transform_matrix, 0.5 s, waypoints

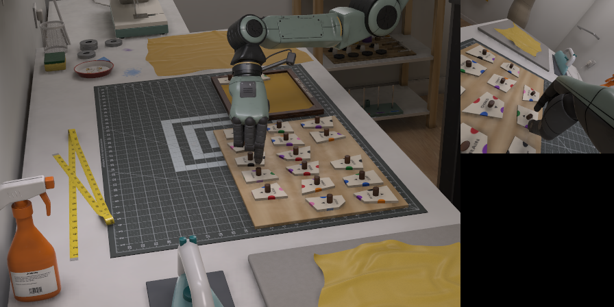R 741 -72 67, -1 -1 -100, 72 69 -1, 11, tips 19 35 149, 21 77 150, 8 52 90, -13 49 80. Base. Camera 1790 1010 795, -60 -67 -44, -73 68 -5
matrix: -0.695 0.719 -0.010 0.741 0.719 0.695 -0.007 -0.072 0.002 -0.012 -1.000 0.067; gripper: 0.011; thumb: 0.019 0.035 0.149; index: 0.021 0.077 0.150; middle: 0.008 0.052 0.090; ring: -0.013 0.049 0.080
base: 0.000 0.000 0.000

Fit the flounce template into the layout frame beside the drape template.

matrix: -0.701 0.713 0.001 0.748 0.713 0.701 0.000 -0.067 -0.001 0.001 -1.000 0.060; middle: 0.008 0.052 0.089
